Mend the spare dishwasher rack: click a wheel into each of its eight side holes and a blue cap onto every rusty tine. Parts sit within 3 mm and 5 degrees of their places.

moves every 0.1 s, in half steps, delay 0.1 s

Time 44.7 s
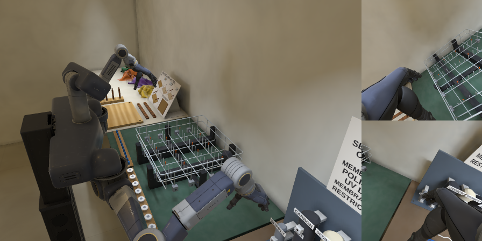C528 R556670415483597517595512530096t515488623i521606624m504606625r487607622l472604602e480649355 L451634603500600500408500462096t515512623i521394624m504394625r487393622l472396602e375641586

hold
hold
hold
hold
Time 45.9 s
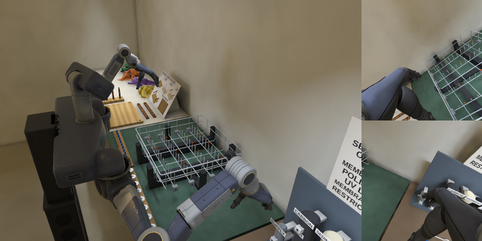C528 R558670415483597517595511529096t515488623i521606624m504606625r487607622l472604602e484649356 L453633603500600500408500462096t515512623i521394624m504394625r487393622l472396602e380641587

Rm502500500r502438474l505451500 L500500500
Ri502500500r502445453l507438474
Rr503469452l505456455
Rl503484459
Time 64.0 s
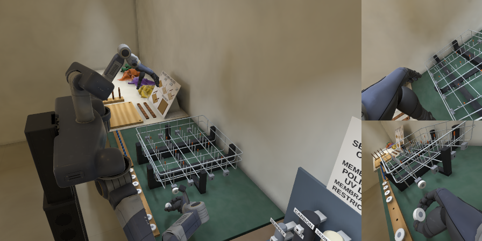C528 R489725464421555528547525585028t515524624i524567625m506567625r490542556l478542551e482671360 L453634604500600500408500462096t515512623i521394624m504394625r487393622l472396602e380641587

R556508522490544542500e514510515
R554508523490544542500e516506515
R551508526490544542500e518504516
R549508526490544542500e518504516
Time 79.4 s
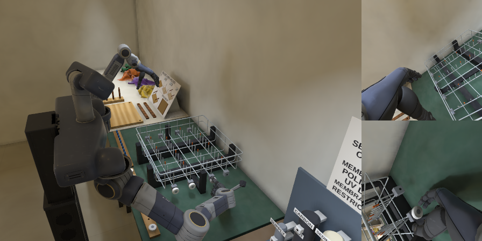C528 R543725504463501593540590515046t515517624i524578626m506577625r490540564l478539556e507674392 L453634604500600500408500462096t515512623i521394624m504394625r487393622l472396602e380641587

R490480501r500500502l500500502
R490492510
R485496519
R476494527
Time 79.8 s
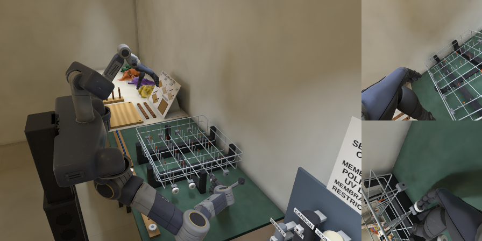C528 R541721504463501593539591515045t515517624i523577626m507577625r490540566l479539559e507672390 L453634604500600500408500462096t515512623i521394624m504394625r487393622l472396602e380641587

R466492540
R460492548i501501500m500501501
R459492547m500502501
hold
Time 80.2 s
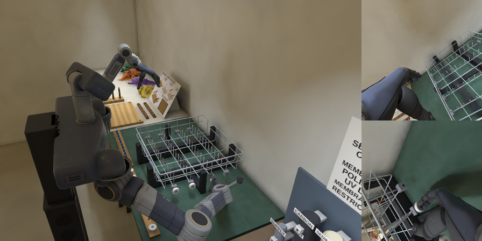C528 R541721505466503594541590512045t515517624i523577625m507576624r490540566l479539560e508670391 L454633602500600500407500462096t515512623i521394624m504394625r487393622l472396602e380641587

R462492544m499502502
Rm499502503
Ri501500502
R462492538
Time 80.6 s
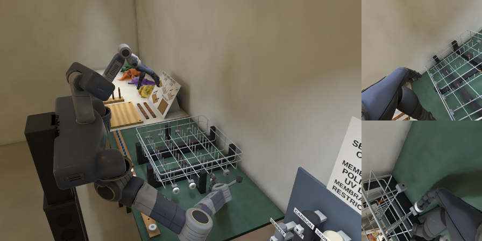C528 R541721505467504594542590511045t515517624i524577624m507577623r490540566l479539560e509669391 L454633602500600500407500462096t515512623i521394624m504394625r487393622l472396602e380641587

R480496513m499503504e494524505
R499500487508488503500e486532494
R501502463512478489500e477540481
R496500443515468475500i499500500e470544473
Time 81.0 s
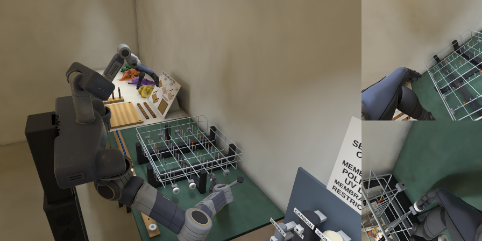C528 R541721504463503593541590514046t515517624i525578626m506578626r490540566l479539560e508670390 L453634604500600500408500462096t515512623i521394624m504394625r487393622l472396602e379641587

R488498435515462467500i499500499m500499498
R475498438515458464500m501498498
R464500449515458461500
R456500459516456458500
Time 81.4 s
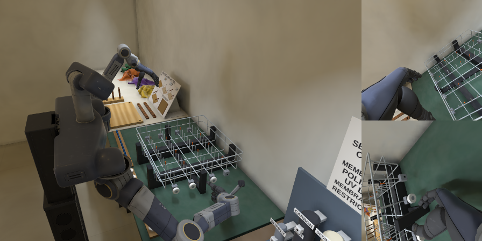C528 R536721490437506578555574539046t515517624i524577625m506578626r490540566l479539560e500680383 L453633603500600500408500462096t515512623i521394624m504394625r487393622l472396602e380641587

R450500464514456459500e488510490
R447500464514456459500e489504488
R447500464515456461500e489504488
R446500466515458461500
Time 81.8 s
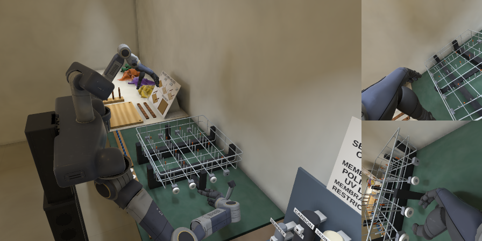C528 R526722482421520558558553561046t515517624i524577625m507578626r490540566l479539560e497681381 L453634604500600500408500462096t515512623i521394624m504394625r487393622l472396602e380641587

R445502467514458459500
R443500468514456459500
R440498468514456459500e489496483
R440498468515458461500e488494481
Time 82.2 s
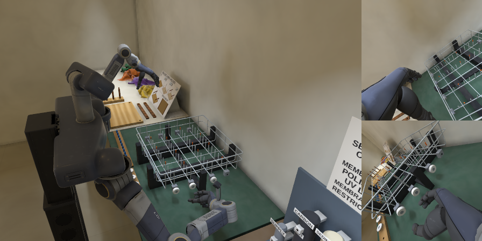C528 R514723474415541534547529584046t515517624i524577625m507578626r490540566l479539560e494683377 L453634604500600500408500462096t515512623i521394624m504394625r487393622l472396602e380641587

R442500467514458462500e487494480
R440500465513456461500
R440500465514456459500
R442498467515458461500
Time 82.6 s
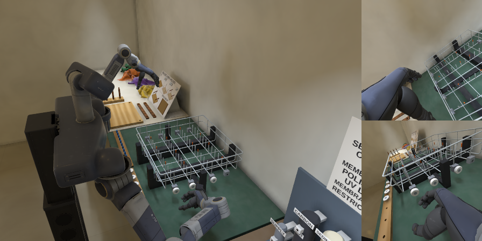C528 R501724466424563512522508597046t515517624i524577625m507578626r490540566l479539560e490682372 L453634604500600500408500462096t515512623i521394624m504394625r487393622l472396602e380641587

R439498467515458461500e480492475
R439500467513458461500e480486472
R440502465513458461500e475488474
R439502464515456461500e471490472
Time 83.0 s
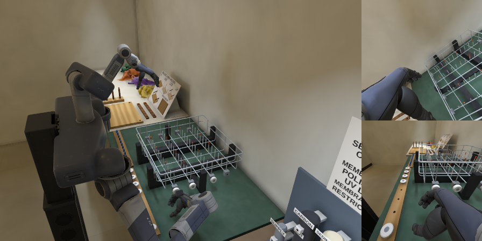C528 R488725458445584498490496599046t515517624i524577625m507578626r490540566l479539560e485680366 L453634604500600500408500462096t515512623i521394624m504394625r487393622l472396602e380641587

R438502465515456461500
R440504465513458461500
R445508467514460462500
R449512469514460465500
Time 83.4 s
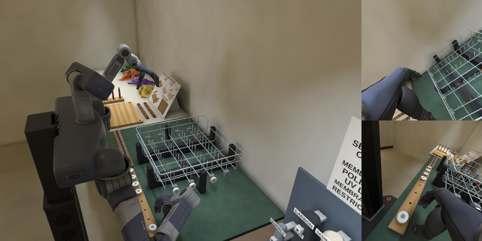C528 R476726451475597495456494590046t515517624i524577625m507578626r490540566l479539560e477678359 L453634604500600500408500462096t515512623i521394624m504394625r487393622l472396602e380641587

R461514476511468471500
R475516485508478479500
R489510494503488489500
hold
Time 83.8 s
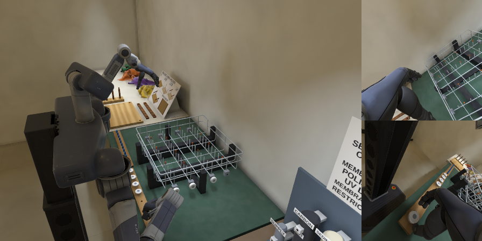C528 R468729446499600500435499576046t515517624i524577625m507578626r490540566l479539560e469676355 L453634604500600500408500462096t515512623i521394624m504394625r487393622l472396602e380641587

R499500499
hold
hold
R500512497
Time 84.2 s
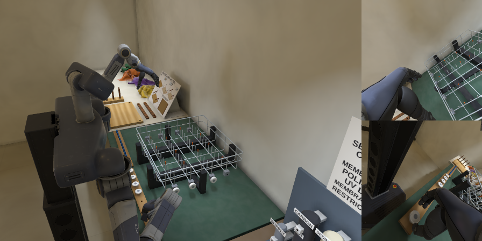C528 R468730446500600500433500575046t515517624i524578625m507578626r490540566l479539560e469676355 L453634604500600500408500462096t515512623i521394624m504394625r487393622l472396602e380641587

R501524499t500504500i500496500m500495500
R500526500t500505500i500495500
R500524500m500494500
R499520499t500504500i500495500m500494500
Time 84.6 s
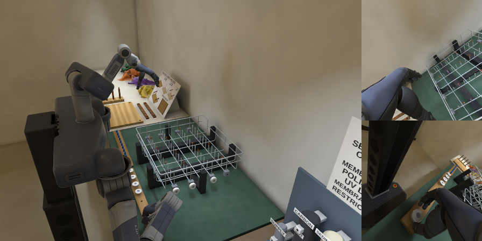C528 R468735446500600500434500575038t515520624i524574625m507573626r490540566l479539560e469678355 L453634604500600500408500462096t515512623i521394624m504394625r487393622l472396602e380641587

R499516499t500504500i500496500m500494500
R499508499i500495500m500494500
Rt500499500i500495500m500499500
Ri500496500
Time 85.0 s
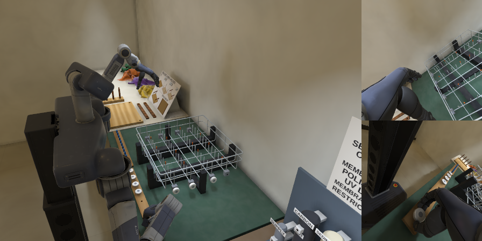C528 R468738446500600500434500575031t515522625i524568625m507568626r490540566l479539560e468679356 L453634604500600500408500462096t515512623i521394624m504394625r487393622l472396602e380641587

Rt500502500i500500499m500498499
Rt500509498i500498499m500494498r500500499l500500499
R501498499499502501500t501515497i499495498m499492497r500500497l500500497
R510482502498508510500t501517496i499492498m499491497l501500497
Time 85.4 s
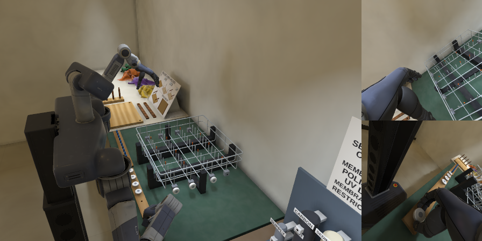C528 R469738446500600500434500575030t515523624i524568625m507568626r490540566l479539559e468679356 L453634604500600500408500462096t515512623i521394624m504394625r487393622l472396602e380641587

R522466509498518518500t501515497r500500497e519496509
R543462523493530528500m500491497r500500497l501501498
R561464533492538538500i499493499l501500498
R574472541491542544500r500500497l500500498
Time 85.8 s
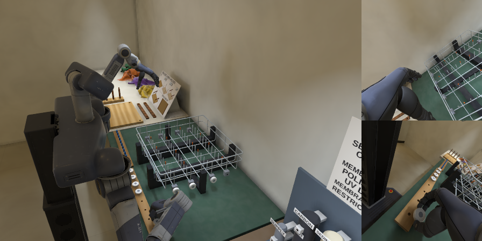C528 R475731450482598497448493585028t515524624i524567625m506567625r490540562l479540556e473679358 L453634604500600500408500462096t515512623i521394624m504394625r487393622l472396602e380641587

R581482542491544544500r500500497l500500498e550514541
R583488542490544542500e550508541
R583492542490544542500r499501497l500501498e545508543
R583496542490544542500e539510545
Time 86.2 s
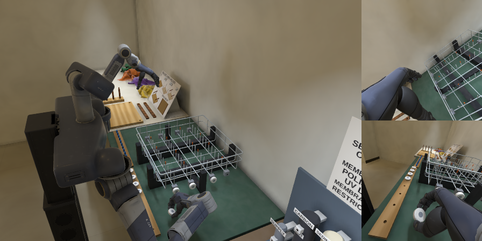C528 R495726461446584504488488599028t515524624i524566625m506567625r490540558l479540553e487682369 L453634604500600500408500462096t515512623i521394624m504394625r487393622l472396602e380641587

R586498543490546542500e537510545
R585500541490546542500r500501499l500501499e535506544
R585500541492544541500e534506545
R584502540492544541500e530504546
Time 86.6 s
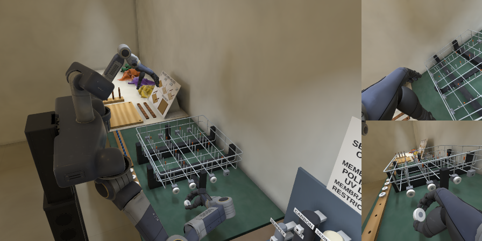C528 R513725471425563521525497597028t515524624i524566625m506567625r490541557l478541552e495684379 L453634604500600500408500462096t515512623i521394624m504394625r487393622l472396602e380641587

R582504538490544542500t500515496r500501499e527504546
R582506538490544542500e527500546
R582506538490546542500
R584506537490546542500
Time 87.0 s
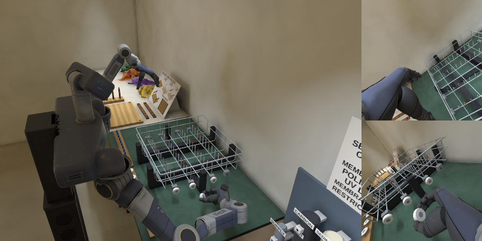C528 R530725480419542541550515585028t515524624i524566625m506567625r490542556l478542551e500684387 L453634604500600500408500462096t515512623i521394624m504394625r487393622l472396602e380641587

R582508538490544542500
R579508538490544542500e522494553
R576508541490546542500
R572508542490546542500
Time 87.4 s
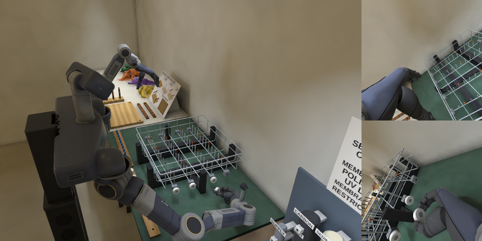C528 R549726490427519565567540563028t514524624i524566625m506567625r490542556l478542551e504684399 L453634604500600500408500462096t515512623i521394624m504394625r487393622l472396602e380641587

R566508545490544542500
R556508549490544542500
R545508551492542541500
R527506546493536534500
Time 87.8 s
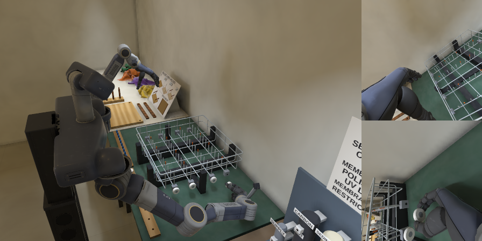C528 R564727501449504586565566536028t514524624i524566625m506567625r490542556l478542551e507683409 L453634604500600500408500462096t515512623i521394624m504394625r487393622l472396602e380641587

R510502537495526524500
R501500521497514511500t502515496r500501500
hold
hold
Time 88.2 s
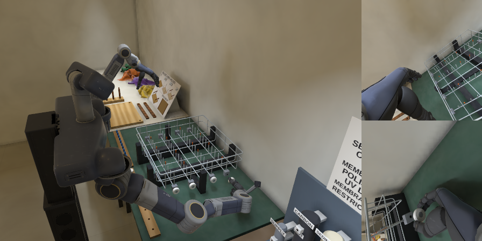C528 R567728509463500593560577524028t515524624i524566625m506567625r490543556l478542551e508683412 L453634604500600500408500462096t515512623i521394624m504394625r487393622l472396602e380641587

hold
R495500510
R492500521
R491498525
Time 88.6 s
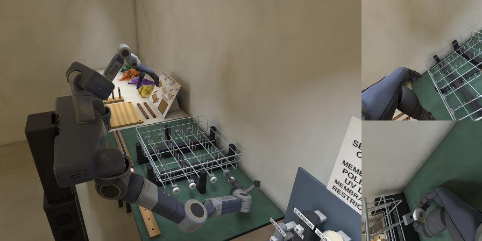C528 R567728510463500593560577524028t515524624i524566625m506567625r490543556l478542551e508683413 L453634604500600500408500462096t515512623i521394624m504394625r487393622l472396602e380641587

R492498524
R492498518
R494498514
R492498512
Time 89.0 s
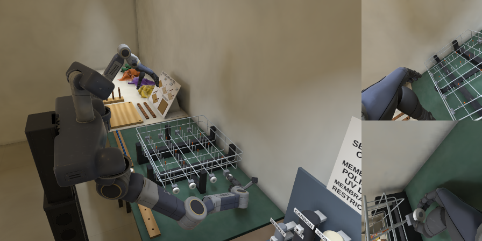C528 R566728515463500593560577524028t515524624i524566625m506567625r490543556l478542551e508684416 L453634604500600500408500462096t515512623i521394624m504394625r487393622l472396602e380641587

R493498510
hold
R493498507
hold
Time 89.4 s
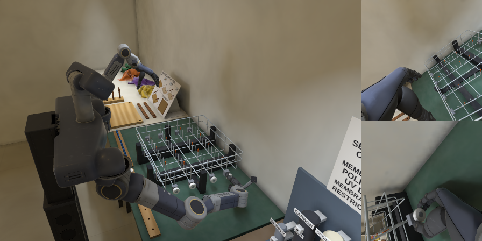C528 R565728516463500593560577523028t515524624i524566625m506567625r490543556l478542551e508684417 L453633603500600500407500462096t515512623i521394624m504394625r487393622l472396602e380641587

hold
R494496500
R496494496
hold
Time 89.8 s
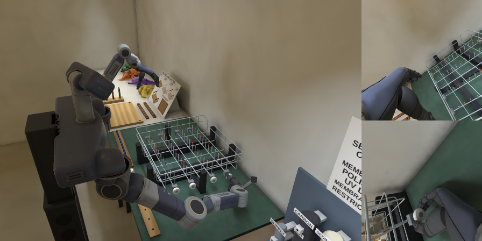C528 R565728516463500593560577524028t515524624i524566625m506567625r490543556l478542551e508684417 L453634604500600500408500462096t515512623i521394624m504394625r487393622l472396602e380641587

R500498497
R501500499
R500502497
hold
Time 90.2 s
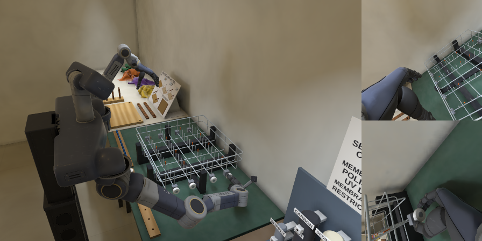C528 R565728517463500593560576524028t515524624i524566625m506567625r490543556l478542551e508684418 L453634604500600500408500462096t515512623i521394624m504394625r487393622l472396602e379641587

R496502496
R494500497
R494498497
R497496497
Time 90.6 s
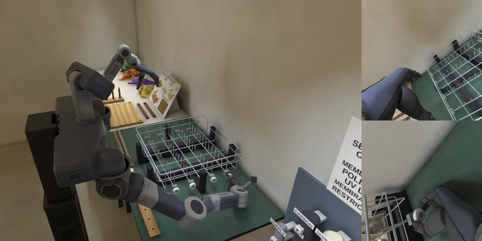C528 R565728516463500593560577524028t515524624i524566625m506567625r490543556l478542551e508684417 L453634604500600500408500462096t515512623i521394624m504394625r487393622l472396602e380641587

R499494499
R497496503
R496498507
hold
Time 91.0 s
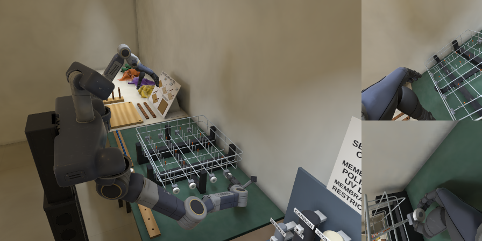C528 R565728517463500593560577524028t515524624i524566625m506567625r490543556l478542551e508684417 L453634604500600500408500462096t515512623i521394624m504394625r487393622l472396602e380641587

R497500500
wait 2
R497500500t500508499i499496499m500496499
Rt499500500i500499500m500499500
R497498500t500499500i500502500m500502500
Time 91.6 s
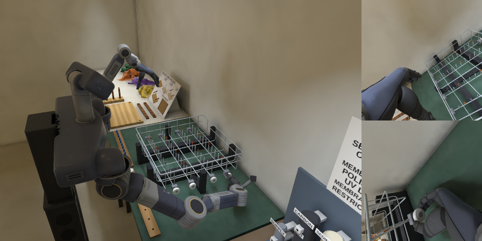C528 R565728518463500593560577524028t516523624i524566625m506567625r490543556l478542551e508684418 L453634604500600500408500462096t515512623i521394624m504394625r487393622l472396602e380641587

Rt500498500i500503500m500503500
R497498497t500497500i500504500m500504500
R500498492t500493500i500509500m500509500r500499502l500499501
R503496483t500495500r500498504l500499504
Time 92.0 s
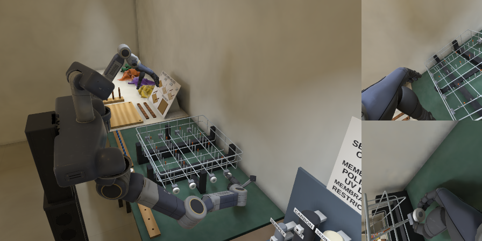C528 R564728518463500593560577524034t515520624i524569625m506570625r490543556l478542551e508684418 L453634604500600500408500462096t515512623i521394624m504394625r487393622l472396602e380641587

R504494477t500498500r500499503l500499503
R495486474r500499506l501498503
R487478477l501499504
R484474482r500499505l501499504
